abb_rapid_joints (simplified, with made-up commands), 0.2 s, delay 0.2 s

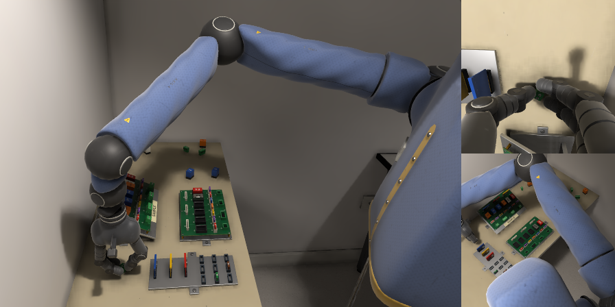R joints 100 -5 -117 83 -71 10 152, 751 173 35, 4 -14 -99, 91 42 -2, 6, tips 0 -15 176, 15 6 175, -15 19 179. Torso joints 704. Base. Camera 312 745 748, 25 -84 -47, -94 -32 7
MoveAbsJ [99.9,-4.9,-117.2,82.6,-71.4,10.3,151.8], v10, fine, tool0;
g_MoveTo 5.5;
Set_thumb [0.0,-15.3,175.8];
Set_index [15.2,6.0,175.1];
Set_middle [-15.2,19.5,178.6];
Set_torso [704.2];
Set_base [0.0,0.0,0.0];

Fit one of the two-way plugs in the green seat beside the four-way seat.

MoveAbsJ [100.0,-4.8,-117.1,82.6,-71.6,10.5,151.7], v10, fine, tool0;
g_MoveTo 16.5;
Set_thumb [0.0,-20.9,176.9];
Set_index [15.2,18.3,177.7];
Set_middle [-15.2,19.1,178.7];
